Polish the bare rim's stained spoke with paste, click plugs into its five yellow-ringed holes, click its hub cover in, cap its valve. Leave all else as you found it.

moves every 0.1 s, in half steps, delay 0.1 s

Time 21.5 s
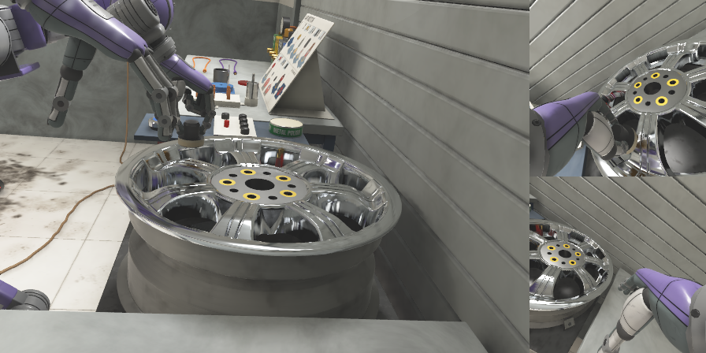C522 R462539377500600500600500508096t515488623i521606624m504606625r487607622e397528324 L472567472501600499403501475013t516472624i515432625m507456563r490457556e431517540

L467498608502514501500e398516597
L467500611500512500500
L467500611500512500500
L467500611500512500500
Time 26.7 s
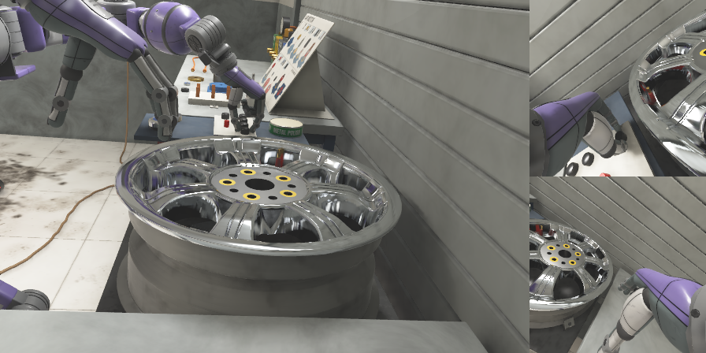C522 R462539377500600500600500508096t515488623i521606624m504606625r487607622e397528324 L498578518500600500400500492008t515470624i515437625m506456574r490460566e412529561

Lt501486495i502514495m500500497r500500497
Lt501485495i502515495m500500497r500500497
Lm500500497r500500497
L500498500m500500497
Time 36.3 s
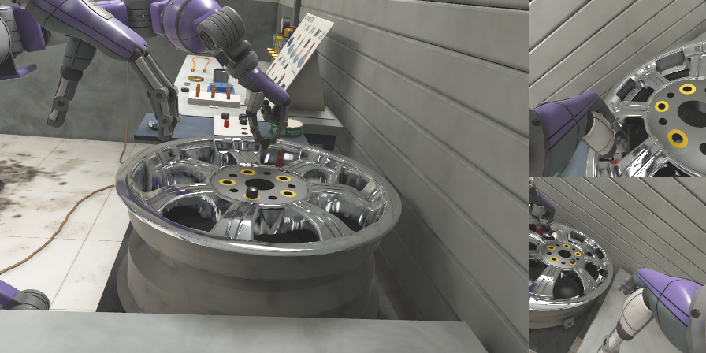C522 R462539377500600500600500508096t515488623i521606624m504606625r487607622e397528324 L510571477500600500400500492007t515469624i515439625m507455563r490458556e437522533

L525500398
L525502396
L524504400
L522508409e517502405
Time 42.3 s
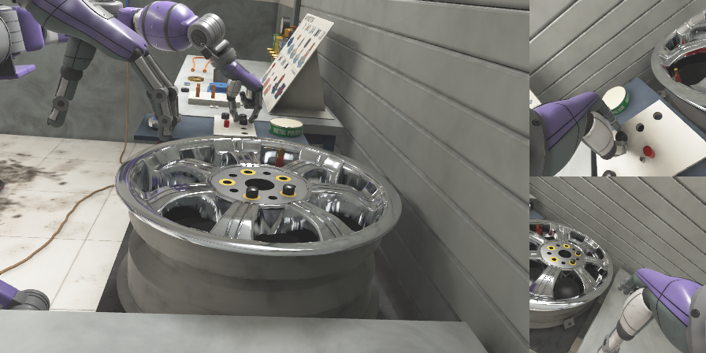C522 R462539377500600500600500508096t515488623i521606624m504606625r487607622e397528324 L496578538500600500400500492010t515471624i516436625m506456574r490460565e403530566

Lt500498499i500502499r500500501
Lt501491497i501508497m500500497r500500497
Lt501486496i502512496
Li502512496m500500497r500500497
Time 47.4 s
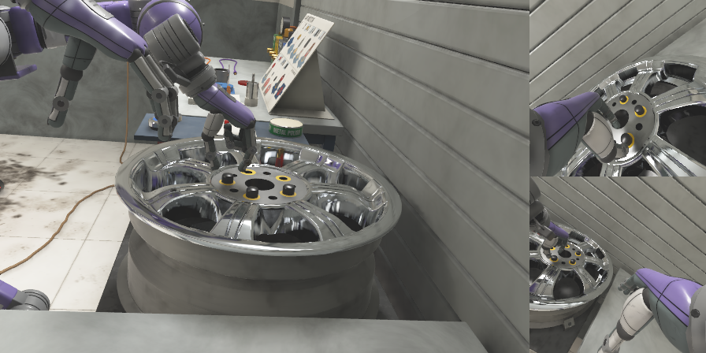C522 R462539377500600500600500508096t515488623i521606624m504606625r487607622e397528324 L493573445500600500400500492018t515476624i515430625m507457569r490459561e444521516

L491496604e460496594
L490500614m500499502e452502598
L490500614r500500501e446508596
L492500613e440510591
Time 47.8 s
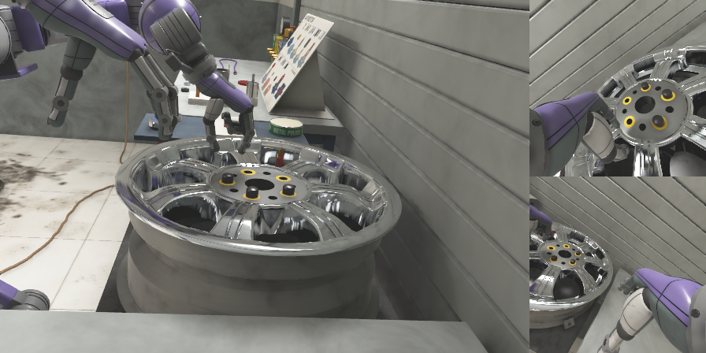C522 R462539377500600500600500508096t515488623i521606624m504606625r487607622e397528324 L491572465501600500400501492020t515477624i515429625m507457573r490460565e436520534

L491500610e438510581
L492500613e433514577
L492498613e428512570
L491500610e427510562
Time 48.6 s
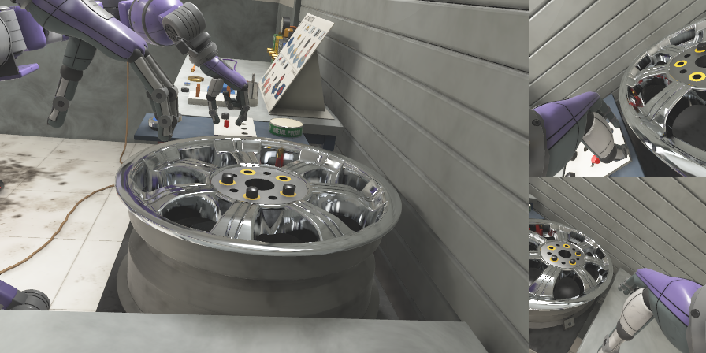C522 R462539377500600500600500508096t515488623i521606624m504606625r487607622e397528324 L487572512500600500400500492020t515477624i515429625m507456574r490460566e408526563

L491500610
L492498606e442510522
L493500596e453506516
L494504579e465506510
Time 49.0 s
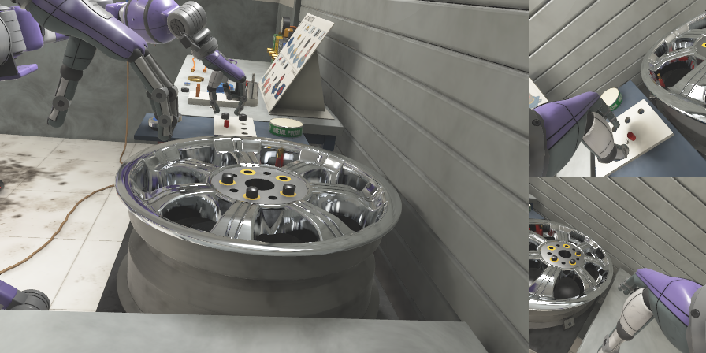C522 R462539377500600500600500508096t515488623i521606624m504606625r487607622e397528324 L485572535500600500400500492020t515477624i515429625m507456574r490460566e395529569

L495510556e476506506
L498510530
L499510510500500500500
hold
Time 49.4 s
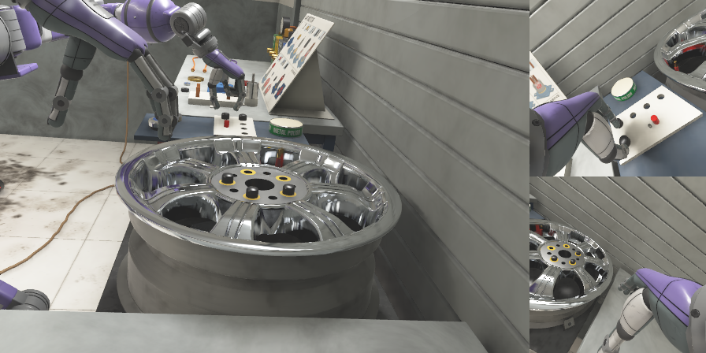C522 R462539377500600500600500508096t515488623i521606624m504606625r487607622e397528324 L484573547500600500400500492020t515477624i515429625m507456574r490460566e389530571

hold
hold
L500512500t500499500i500502500
L499524502t500493500i500508500
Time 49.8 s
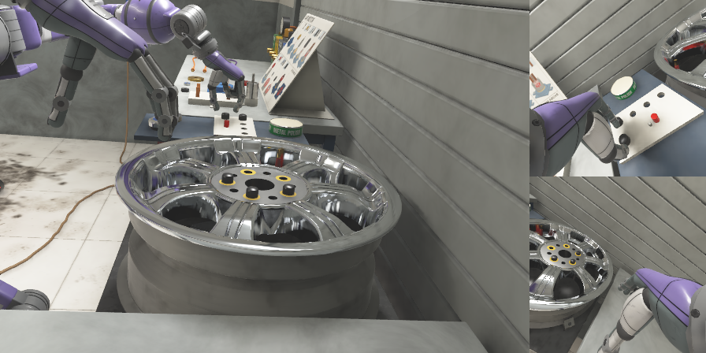C522 R462539377500600500600500508096t515488623i521606624m504606625r487607622e397528324 L484574547500600500400500492020t515477624i515429625m507456574r490460566e389531571

L499524502t500497500i500504500
L500512500t500495500i500505499m500500499r500500499
Lt500501500i500502500m499500500r500501500
Lt500498500i500503500r500500501
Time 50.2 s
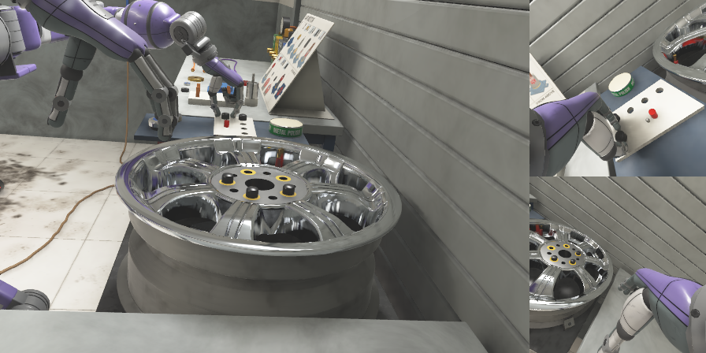C522 R462539377500600500600500508096t515488623i521606624m504606625r487607622e397528324 L484578547500600500400500492012t515472624i515435625m507456574r490460566e389532571

Lt500497501i500503501r500500501
Li500504500
Lt500496500
Lt500496499i500505499r500500499
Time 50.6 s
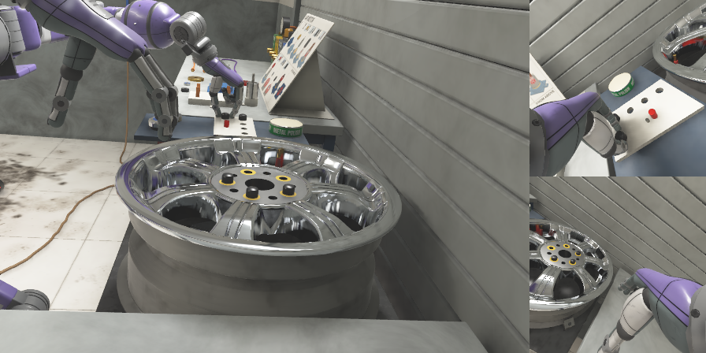C522 R462539377500600500600500508096t515488623i521606624m504606625r487607622e397528324 L484578547500600500400500492009t515471625i515437626m506456574r490460566e389532571

L500498500t501490497i502510497m500500497r500500497
L500486500t502485495i503516494
L503474497t501485495m500500497r500500497
L509466476t501484495i502516495m500500497r500500497
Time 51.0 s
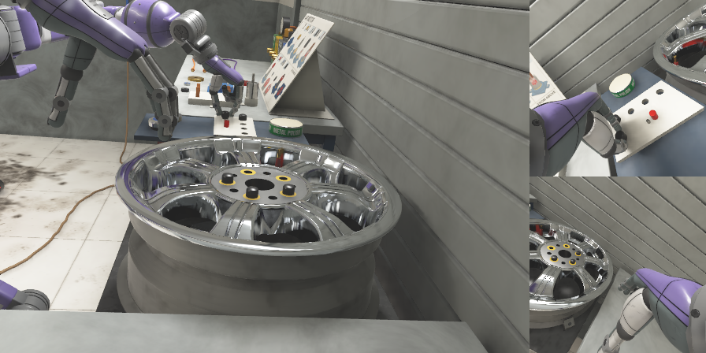C522 R462539377500600500600500508096t515488623i521606624m504606625r487607622e397528324 L484576547500600500400500492007t515469624i516439625m506456572r490460564e389532571

L517466452i502515495m500500497r500500497
L527474424m500500497r500500497
L535488405e566480471
L537498396t502484495m500500497r500499497e572478467
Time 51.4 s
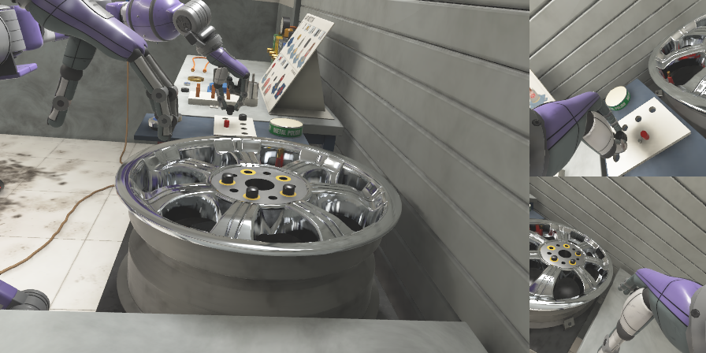C522 R462539377500600500600500508096t515488623i521606624m504606625r487607622e397528324 L489570536500600500400500492007t515469624i516439625m506456568r490460560e395529569

L539500394e575480461
L537502396m500500497r500499498e578486453
L539504394e578488448
L537504393m500499497r500499499e574488442
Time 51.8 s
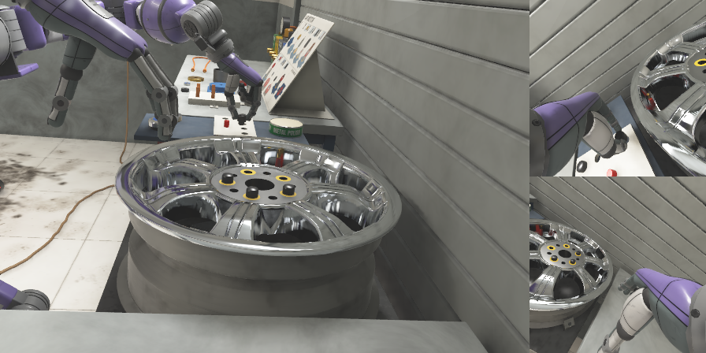C522 R462539377500600500600500508096t515488623i521606624m504606625r487607622e397528324 L497570514500600500400500492007t515469624i516439625m506456565r490459557e411525561

L539502394e571488437
L539502391
L537500396
L537502393
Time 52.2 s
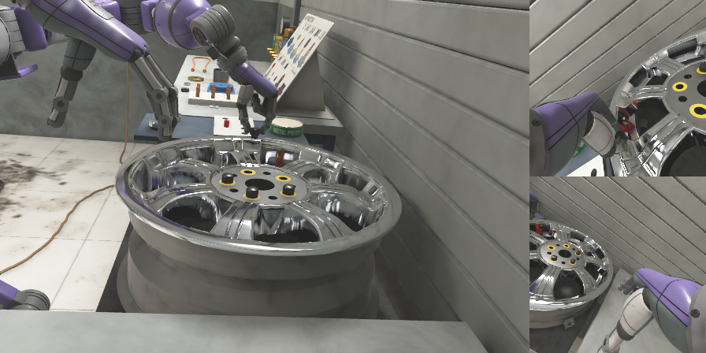C522 R462539377500600500600500508096t515488623i521606624m504606625r487607622e397528324 L505571492500600500400500492007t515469624i516439625m506455563r490458556e426523548

L539502394e557494412
L537502396e550494409
L537502396e544500407
L533508405e539504407
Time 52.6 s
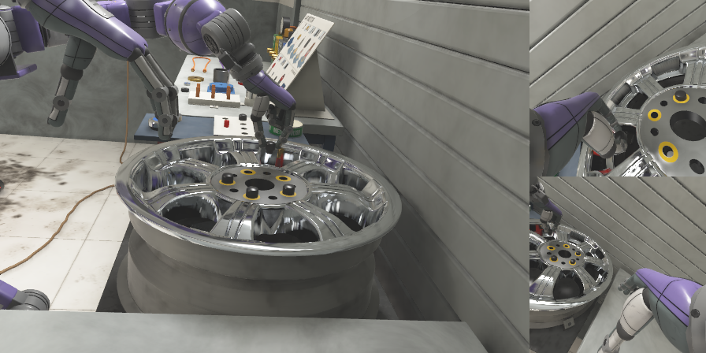C522 R462539377500600500600500508096t515488623i521606624m504606625r487607622e397528324 L513571470499600500400499492007t515469624i516439625m506455563r490458556e439522530

L529512422
L520516441
L514520465
L508512484
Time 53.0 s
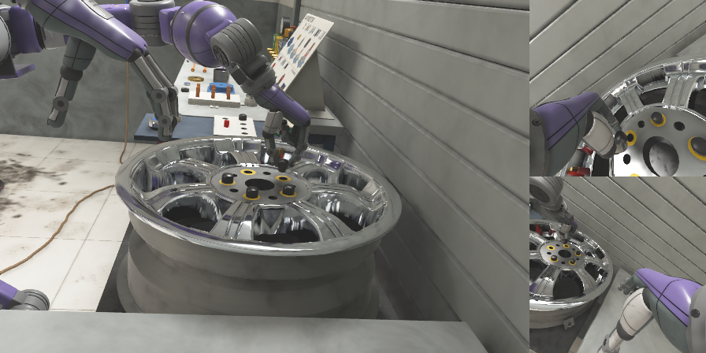C522 R462539377500600500600500508096t515488623i521606624m504606625r487607622e397528324 L518574455499600500400499492007t515469624i516439625m506455563r490458556e445524513

hold
hold
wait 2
L498504499500502500500
L497508497
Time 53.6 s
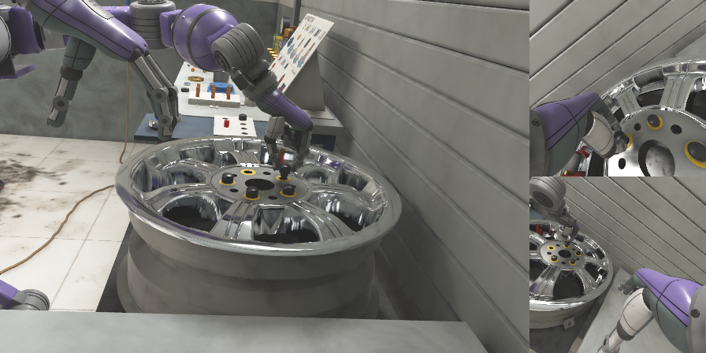C522 R462539377500600500600500508096t515488623i521606624m504606625r487607622e397528324 L519575454500600500400500492007t515469624i516439625m506455563r490458556e446525511

L498512499
L500512500
L500510500
hold
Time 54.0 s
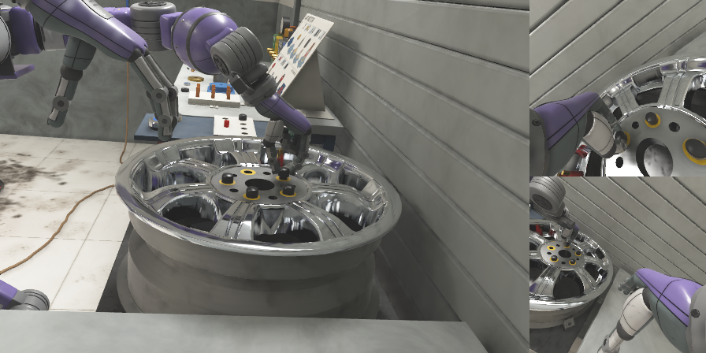C522 R462539377500600500600500508096t515488623i521606624m504606625r487607622e397528324 L518577454500600500400500492007t515469624i516439625m506455563r490458556e446526511

hold
hold
Lt502492498i501508498
L500498500t500501500i500501500
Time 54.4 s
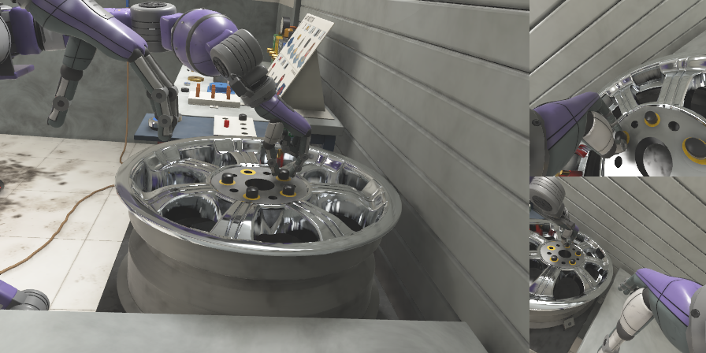C522 R462539377500600500600500508096t515488623i521606624m504606625r487607622e397528324 L518578454500600500400500492007t515469624i516439625m506455563r490458556e446526511

Li500499500
Lt500502500i500499500
L500496500t500502500i500498500
L500492500t500502500i500498500
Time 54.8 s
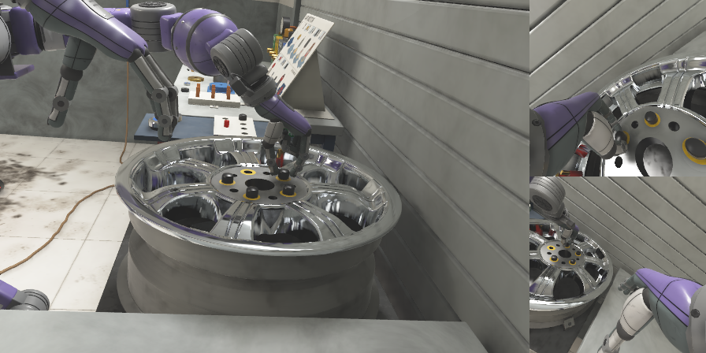C522 R462539377500600500600500508096t515488623i521606624m504606625r487607622e397528324 L518577454500600500400500492011t515472624i516437626m506455563r490458556e446526511

L500482500t500507500i500492500m500501504r500501503
L499476504t500505500r500501505
L494476526m500501508r500502506
L488482552t500501500m500501507r500501506e486482548
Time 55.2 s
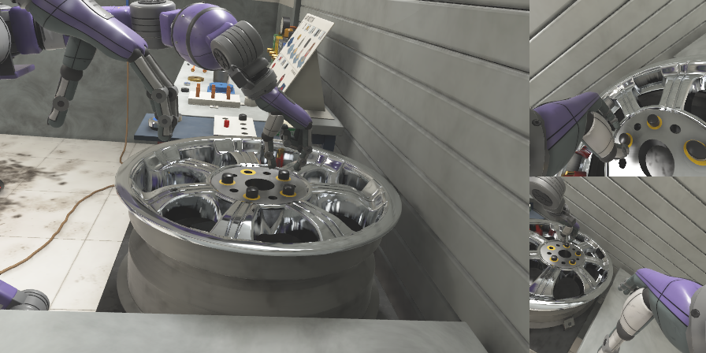C522 R462539377500600500600500508096t515488623i521606624m504606625r487607622e397528324 L518574454500600500400500493019t515477624i516430626m506456566r490459560e445525512

L481490578m500500506
L479494594m500500502r500500503
L476498600m500500502
L475500604
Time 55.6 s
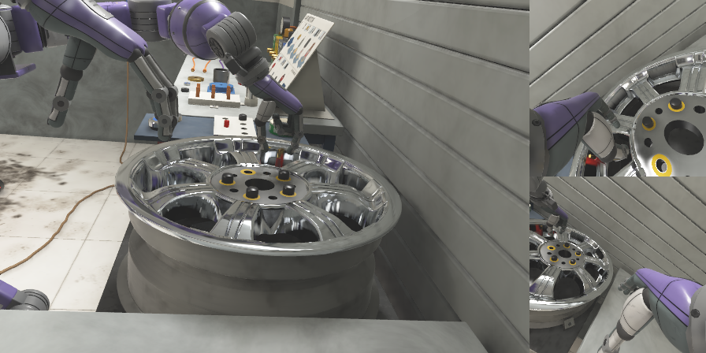C522 R462539377500600500600500508096t515488623i521606624m504606625r487607622e397528324 L514572471500600500400500492020t515478624i516429626m506456573r490460566e441523525

L475500602e453500581
L475500604e452498577
L475500602e445500569
L476500600
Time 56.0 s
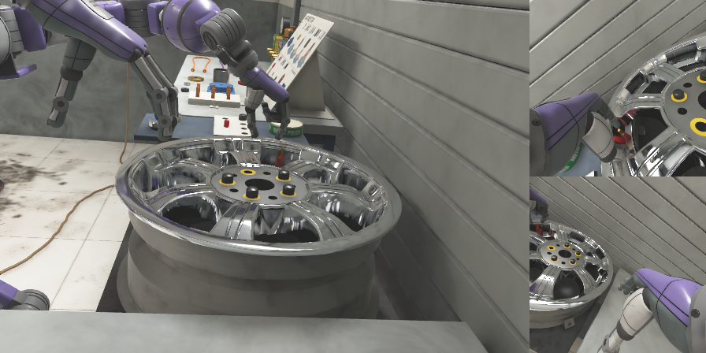C522 R462539377500600500600500508096t515488623i521606624m504606625r487607622e397528324 L509572492500600500400500492020t515478624i516429626m506457574r490460566e431523542

L477498603
L477500603
L475500604
L477500603e443508546
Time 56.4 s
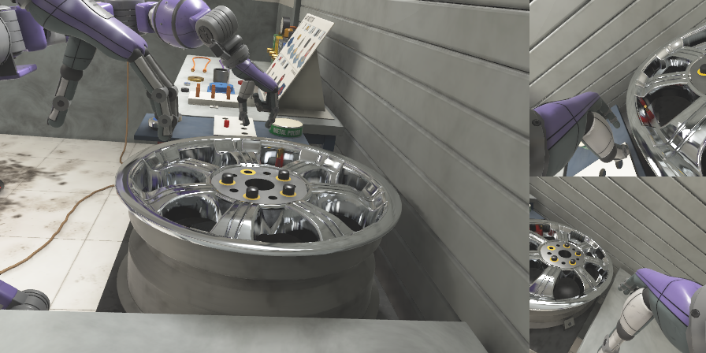C522 R462539377500600500600500508096t515488623i521606624m504606625r487607622e397528324 L504572513500600500400500493020t515478624i516429626m506457574r490460566e419526555

L477500603e443506541
L476500600e446508536
L477500596e450510531
L479500587e457508524
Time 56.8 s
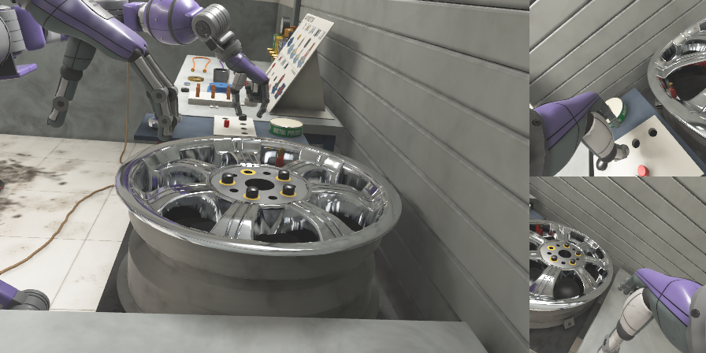C522 R462539377500600500600500508096t515488623i521606624m504606625r487607622e397528324 L499572535500600500400500492020t515478624i516429626m506457574r490460566e407528564

L485502568e467506517
L489506551e475506511
L493510528
L498510509
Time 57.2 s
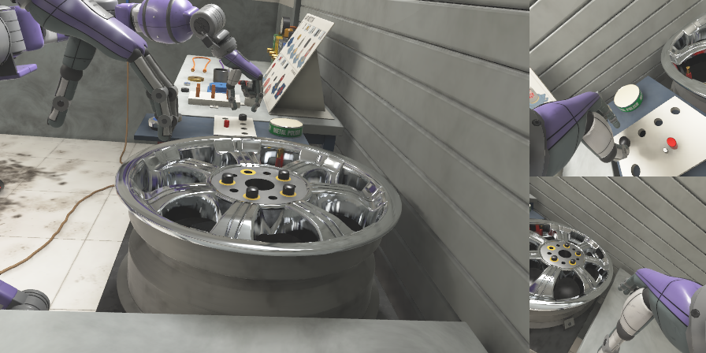C522 R462539377500600500600500508096t515488623i521606624m504606625r487607622e397528324 L496572548500600500400500493020t515478624i516429626m506457574r490460566e400529567

L500508500
hold
hold
hold
L500514500t500494500i499506499
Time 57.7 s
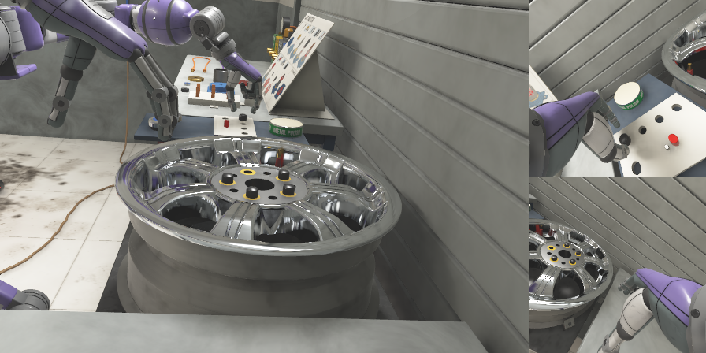C522 R462539377500600500600500508096t515488623i521606624m504606625r487607622e397528324 L495574548500600500400500492020t515478624i516429626m506457574r490460566e399530568

L500526500t500489500
L500524500t500493500i499506500
L500512500t500496500i500504500
Lt500497500i500505500
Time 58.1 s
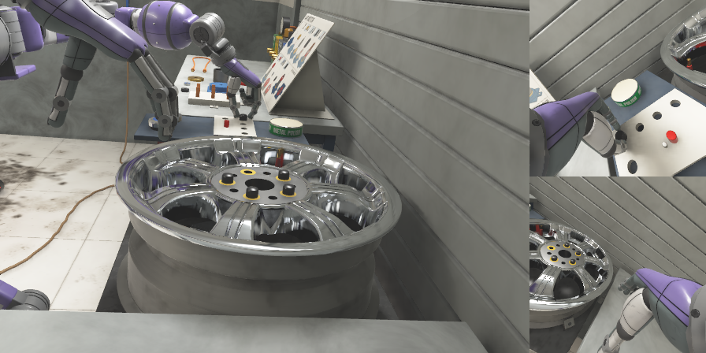C522 R462539377500600500600500508096t515488623i521606624m504606625r487607622e397528324 L496577548500600500400500492009t515469624i515434626m506457574r490460566e399531568

Lt500499499i500503499
Lt501493498i501507498m500500499r500500498
Lt501487496i502513496m500500497r500500497
Lt501485495i502514495r500500497
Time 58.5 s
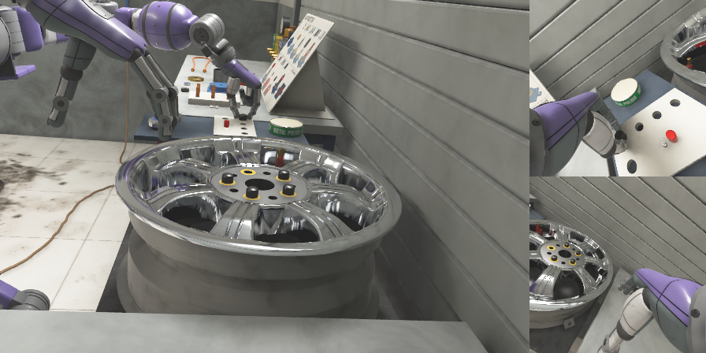C522 R462539377500600500600500508096t515488623i521606624m504606625r487607622e397528324 L495578548500600500400500492007t515469624i515437625m506457573r490460565e399531568

Li502514495m500500497r500500497
L500498500m500500497r500500497
L500486500t502486496i502514496m500500497r500500497
L501474496m500500497r500500497
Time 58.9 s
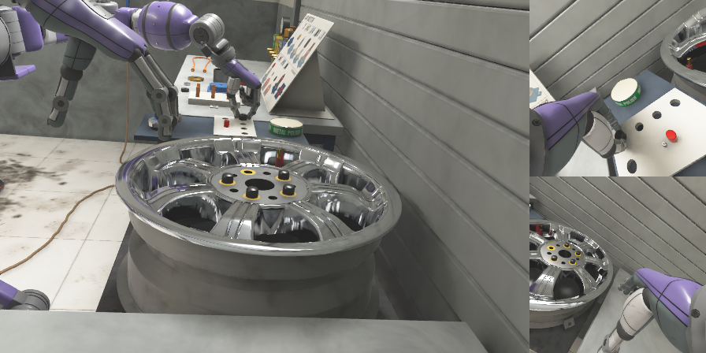C522 R462539377500600500600500508096t515488623i521606624m504606625r487607622e397528324 L495577548500600500400500492006t515468624i515438625m506456569r490460561e399531568

L502466476
L504466446m500500497r500499497
L505476416502498501500e531482484
L508488394m500500497e542480475
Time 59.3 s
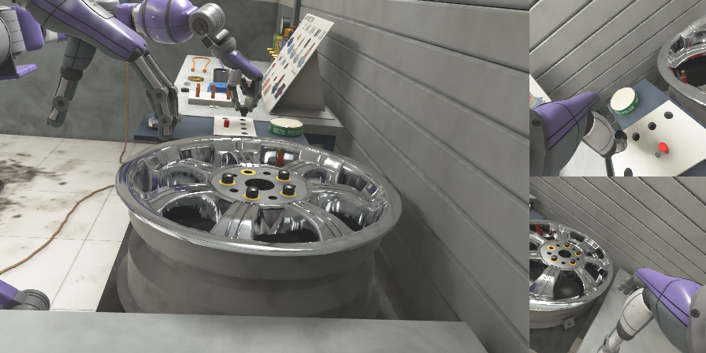C522 R462539377500600500600500508096t515488623i521606624m504606625r487607622e397528324 L496571541500600500400500492006t515468624i515438625m506456566r490459557e401529567

L508496384m500499498r500499499e550482471
L507502383e554486467
L508500381
L508502381m500499499r500499499
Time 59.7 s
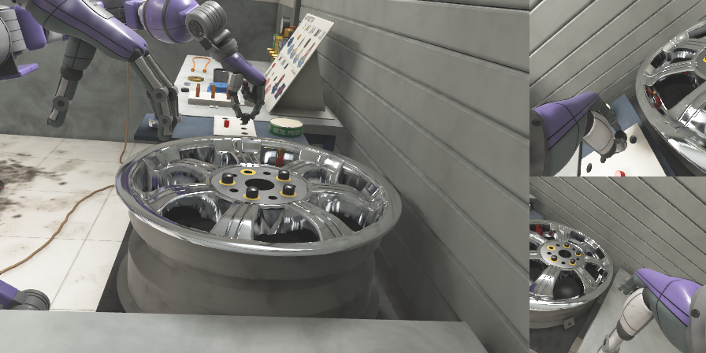C522 R462539377500600500600500508096t515488623i521606624m504606625r487607622e397528324 L498570518500600501400500491006t515468624i515438625m506456564r490458556e411526561

L507504386
L507504386e562488442
L507504386e561486436
L508502384e558488431
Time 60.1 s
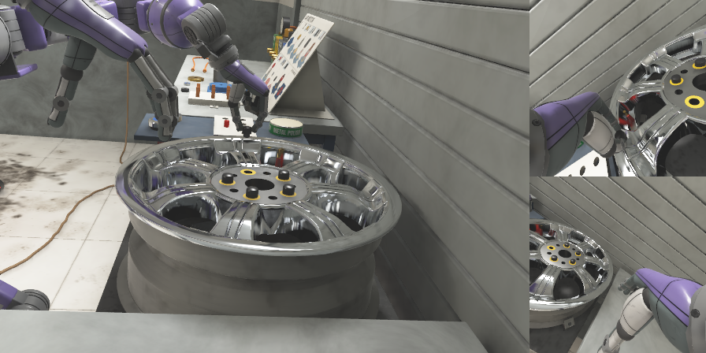C522 R462539377500600500600500508096t515488623i521606624m504606625r487607622e397528324 L499571494499600501400499491007t515468624i515438625m507455563r490457555e424524551

L508502384498502499500e558488421
L508504387
L506504396
L505512413
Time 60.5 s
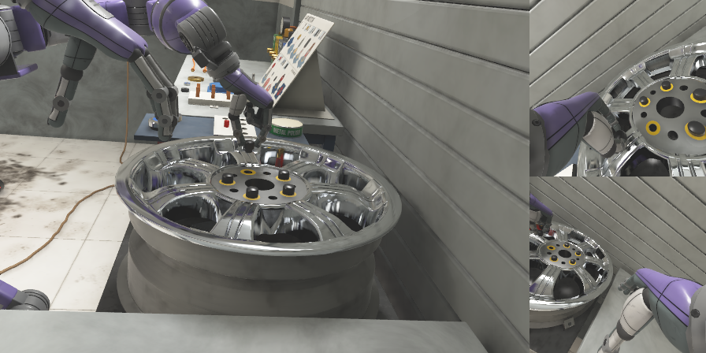C522 R462539377500600500600500508096t515488623i521606624m504606625r487607622e397528324 L501571470500600500400500492007t515468624i515438625m507455563r490457555e435521535

L504516436
L502518460
L501514480
hold
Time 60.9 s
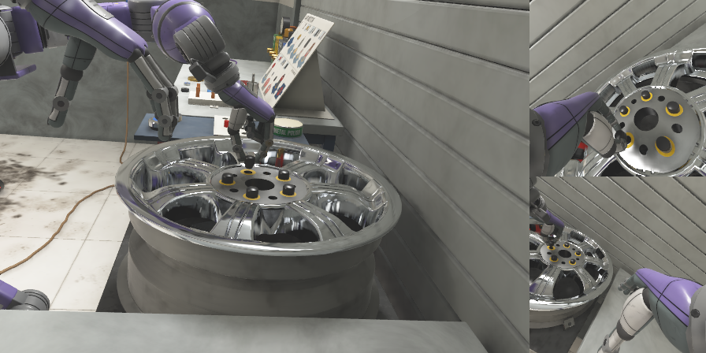C522 R462539377500600500600500508096t515488623i521606624m504606625r487607622e397528324 L502575458500600500400500492007t515468624i515438625m507455563r490457555e441523524

hold
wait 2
L500504500
L499510502
L499514502501498498500
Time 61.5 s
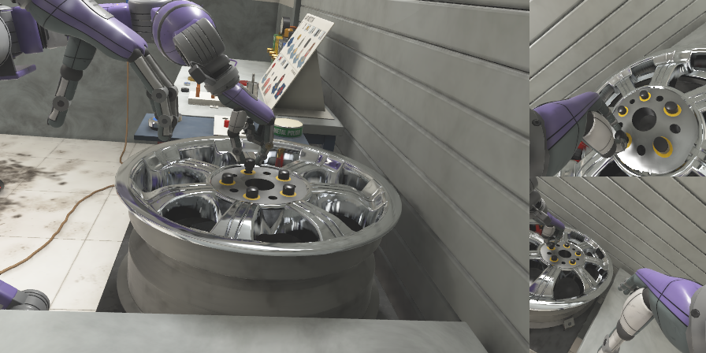C522 R462539377500600500600500508096t515488623i521606624m504606625r487607622e397528324 L502575458500600500400500492007t515468624i515438625m507455563r490457555e442524524

L500514500
L498510499500500500500e500498500
hold
hold
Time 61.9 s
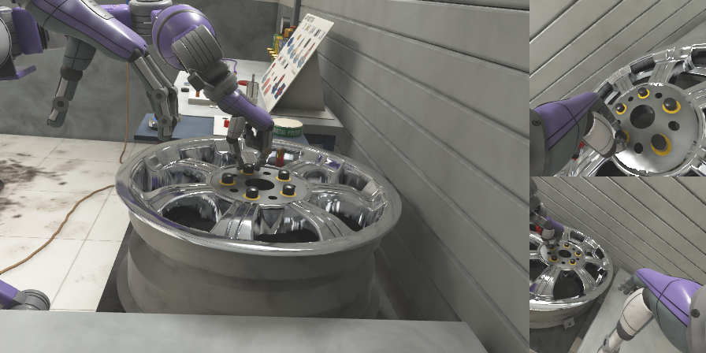C522 R462539377500600500600500508096t515488623i521606624m504606625r487607622e397528324 L501578458500600500400500492007t515468624i515438625m507455563r490457555e442524524

hold
Lt501489497i502511497
L500498500t500496499i500504499
Lt500501500i500499500
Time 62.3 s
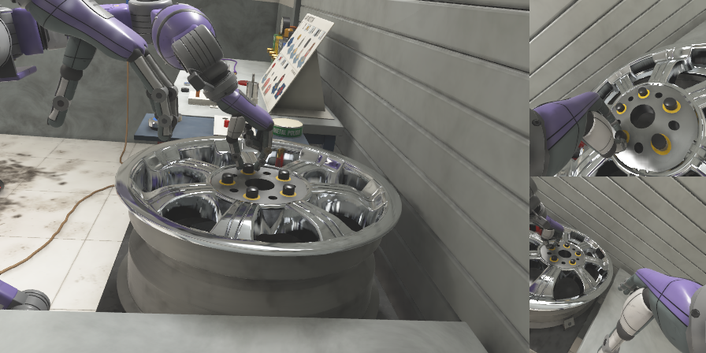C522 R462539377500600500600500508096t515488623i521606624m504606625r487607622e397529324 L501578458500600500400500492007t515468624i515437625m507455563r490457555e442524524

Lt500501500i500499500
L502498501t500502500i500498500
L502494501t500502500i500498500
L500482500t500503500i500497500
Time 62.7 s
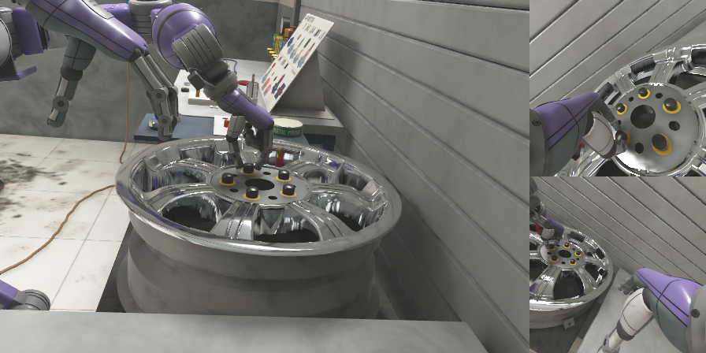C522 R462539377500600500600500508096t515488623i521606624m504606625r487607622e397529324 L501577458500600500400500492010t515470624i515435625m507455563r490457555e442524524

L500476500i500498500m500500502r500501502
L500482500t500502500m500501505r500501505
Lm500500506r500502508
Lt500501500m500501503r500502506
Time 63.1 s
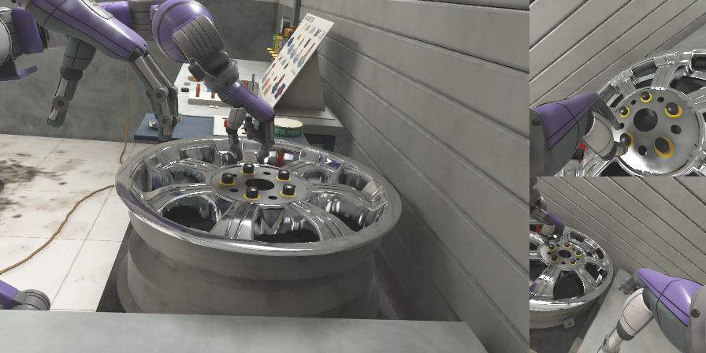C522 R462539377500600500600500508096t515488623i521606624m504606625r487607622e397529324 L501574458500600500400500492014t515473624i515433626m507455566r490458559e441522524

Lm500502505r500501505
L498500496t500498500i500503500m500501506r500500503
L492498485t500496500i500505500
L483498473i500505500r500500501
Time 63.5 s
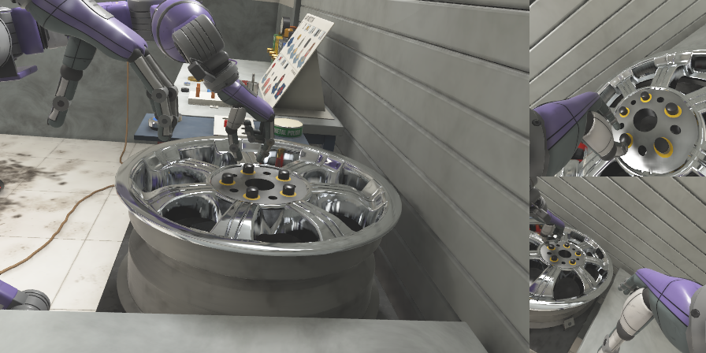C522 R462539377500600500600500508096t515488623i521606624m504606625r487607622e397529324 L501574458500600500400500492012t515472624i515434626m507457573r490460565e441522524

L479498466t500496500i500506500
L479500466t500497500i500506500
L480502468t500497500i501506500
L483502470t500497500
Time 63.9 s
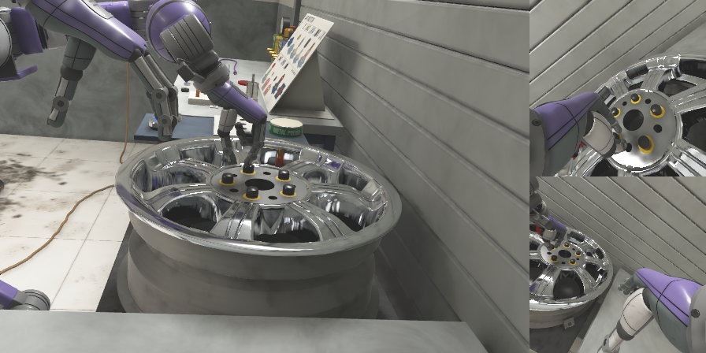C522 R462539377500600500600500508096t515488623i521606624m504606625r487607622e397529324 L497573451500600500400501492004t515468624i516441626m507456574r490460566e443522520

L485502474t500496501e505492478
L487502478t500496500i500501500
L487502481t500499500i500502500
L490504487t501495498i501506498m500500499r500500499
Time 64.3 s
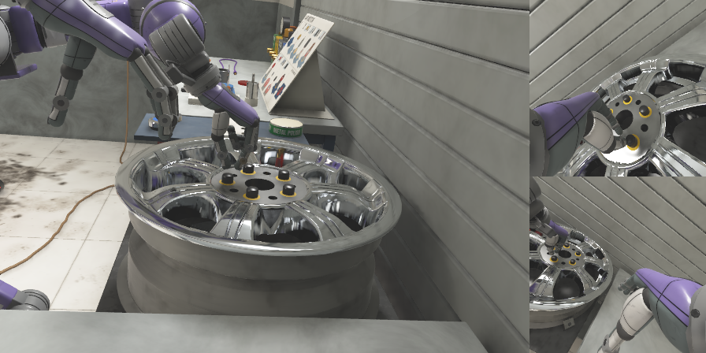C522 R462539377500600500600500508096t515488623i521606624m504606625r487607622e397528324 L494574446500600500400500492000t515464625i516444626m507456574r490460566e444521516

L495502491t500498500i500500499m499500500r500500501
L498504493i500498500
L498514496m500500501r500500501
L498524499
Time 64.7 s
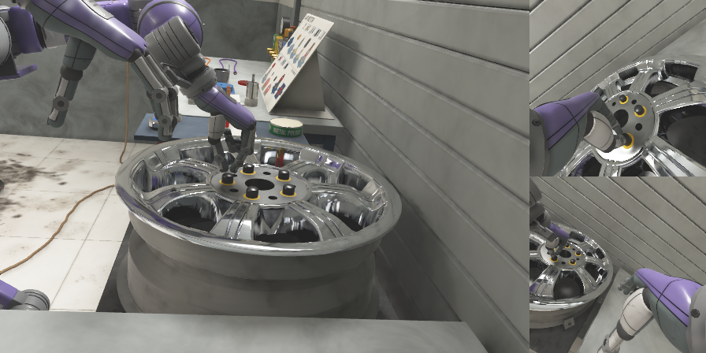C522 R462539377500600500600500508096t515488623i521606624m504606625r487607622e397528324 L493575444500600500400500492000t515462624i517445625m506456574r490460567e444521514

L500530500
L500538500
L502538501
L500532503t501500500
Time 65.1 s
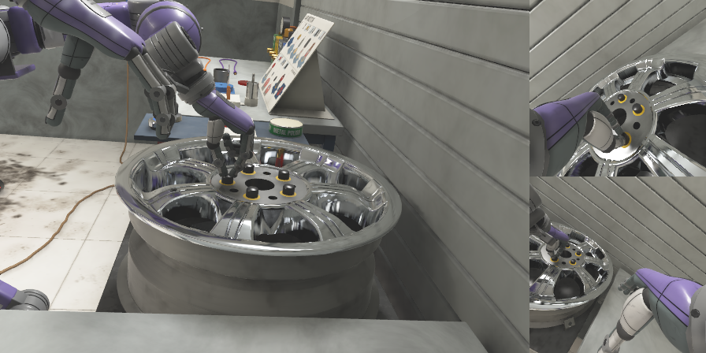C522 R462539377500600500600500508096t515488623i521606624m504606625r487607622e397528324 L493576444502600500400502492000t514462624i516444625m506456575r490460567e444523514

L500506503t502499500
Re500500500 L500482503t502494498i501506498m500500499r500500498e497482497
L502478501t501492497i501508497m500500497r500500497
Lt501492497i501508497r500500497
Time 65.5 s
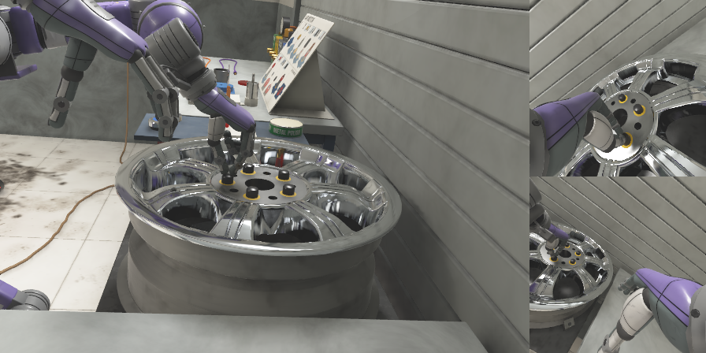C522 R462539377500600500600500508096t515488623i521606624m504606625r487607622e397528324 L493574444500600500400500492000t515459623i517447624m506456574r490460565e444522514

Lt501493498i501507498m500500497r500500497
Lt500504501i500497501m500500502r500500502
Lt500499500i500502500m500500502r500500502
Lt499503501i499498501m500500503r500500503
